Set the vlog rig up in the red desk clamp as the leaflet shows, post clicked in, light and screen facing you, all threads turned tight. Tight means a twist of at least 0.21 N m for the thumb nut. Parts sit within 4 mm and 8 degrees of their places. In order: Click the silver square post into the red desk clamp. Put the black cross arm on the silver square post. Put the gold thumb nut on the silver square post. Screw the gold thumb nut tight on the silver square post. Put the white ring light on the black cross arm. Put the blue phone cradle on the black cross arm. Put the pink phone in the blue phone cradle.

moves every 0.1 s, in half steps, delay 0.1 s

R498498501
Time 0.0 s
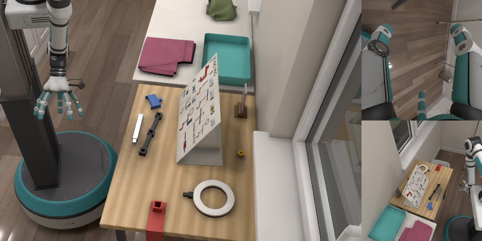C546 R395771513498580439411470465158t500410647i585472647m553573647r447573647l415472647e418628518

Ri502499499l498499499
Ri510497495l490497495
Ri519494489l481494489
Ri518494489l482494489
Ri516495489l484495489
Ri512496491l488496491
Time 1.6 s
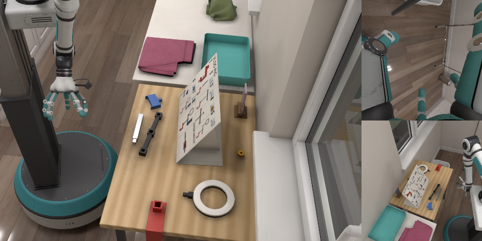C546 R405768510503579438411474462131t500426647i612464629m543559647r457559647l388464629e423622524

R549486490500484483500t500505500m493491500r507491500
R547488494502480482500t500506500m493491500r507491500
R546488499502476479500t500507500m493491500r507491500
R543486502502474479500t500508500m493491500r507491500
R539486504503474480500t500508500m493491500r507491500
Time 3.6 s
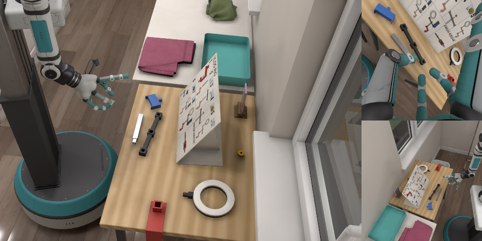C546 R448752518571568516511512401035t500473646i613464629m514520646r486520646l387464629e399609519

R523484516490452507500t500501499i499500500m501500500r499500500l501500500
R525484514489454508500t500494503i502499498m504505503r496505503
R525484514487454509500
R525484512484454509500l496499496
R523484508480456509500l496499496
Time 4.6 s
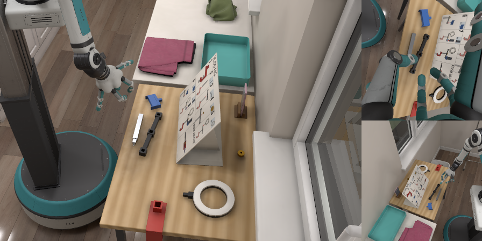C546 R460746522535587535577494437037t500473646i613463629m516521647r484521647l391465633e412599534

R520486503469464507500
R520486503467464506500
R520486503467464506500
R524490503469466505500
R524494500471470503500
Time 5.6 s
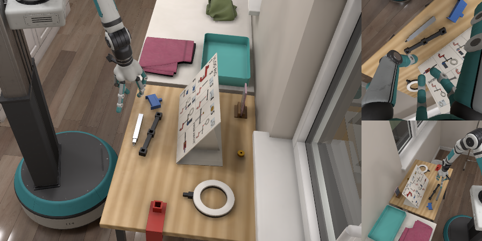C546 R471745521516599505598484488037t500473646i613463629m516521647r484521647l391465633e421595549

hold
hold
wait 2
R496496501
hold
hold
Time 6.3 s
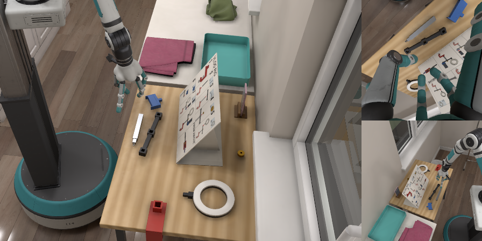C546 R470745521517598505598484488037t500473646i613463629m516521647r484521647l391465633e421595549

hold
R498500501
R498506501e500508500
R498514501e500516500
R497526502e500528500
R497536502e500536500
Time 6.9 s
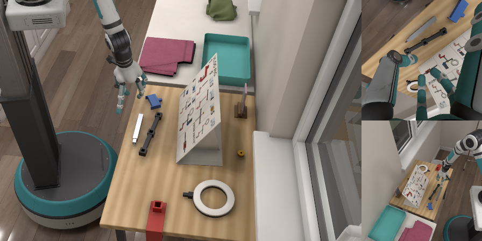C546 R470747521517598505598484488037t500473646i613463629m516521647r484521647l391465633e421596549

R498544501e503546498
R497548500e505548497
R497548500e505548497
R498544501e502544499
R498540501e500542500
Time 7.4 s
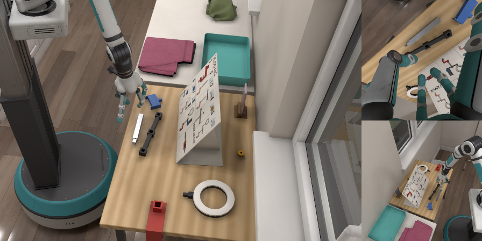C546 R470761521517598505598484488037t500473646i613463629m516521647r484521647l391465633e422610548

R498536501e498540501
R498538501e498540501
R498540501e500542500
R497540500e500542500
R497540500e500542500
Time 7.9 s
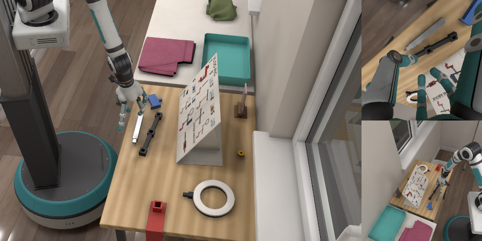C546 R470771521517598505598484488037t500473646i613463629m516521647r484521647l391465633e422619548

R498540501e500542500
R498540501e500542500
R498540501e500542500
R497538502e500542500
R498536501e498540501
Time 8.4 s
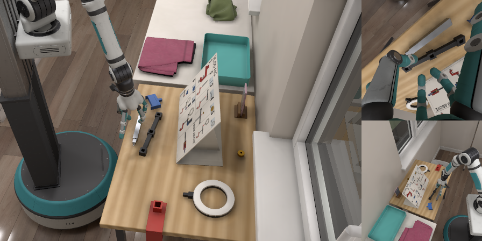C546 R470784521517598505598484488037t500473646i613463629m516521647r484521647l391465633e422632548

R498538501e500542500
R498540501e500542500
R497540500e500542500
R497536500e497540502
R498526501e493532505
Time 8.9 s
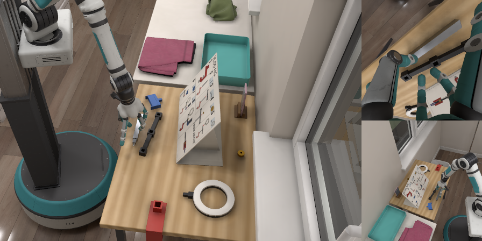C546 R470793521517598505598484488037t500473646i613463629m516521647r484521647l391465633e422641548

R498514501e496520505
R498504501
hold
hold
hold
hold
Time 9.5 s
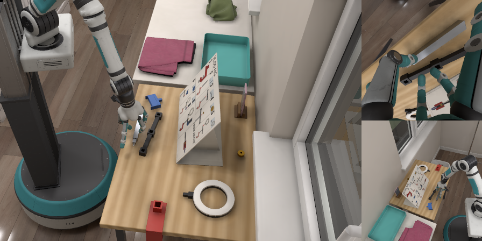C546 R470796521517598505598484488037t500473646i613463629m516521647r484521647l391465633e421646549

R497510500
R496524498
R497534500
R497536500
R497532500
R498526501
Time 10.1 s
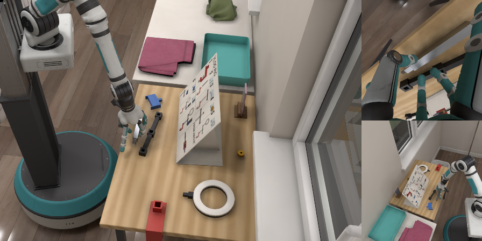C546 R470803521516599505598484488037t500473646i613463629m516521647r484521647l391465633e424650546

R498518501
R498510501
hold
R498500501
hold
